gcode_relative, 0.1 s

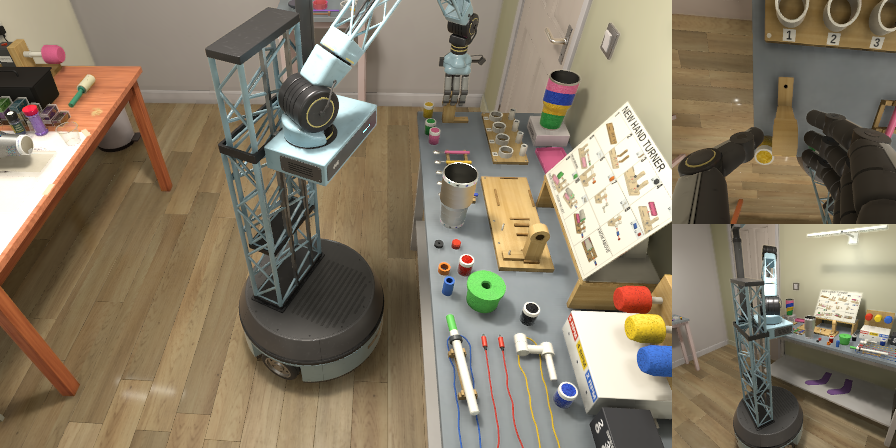R 305 641 117, 0 -1 -100, 42 -91 0, 54, tips 0 -40 176, 30 38 178, 0 38 178, -30 38 178. Base. Camera 743 -1064 1132, -35 62 -70, 88 47 -3

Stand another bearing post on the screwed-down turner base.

G91 G1 X0.0 Y-0.1 Z-8.0 A0.0 B0.0 C0.0 S49.6
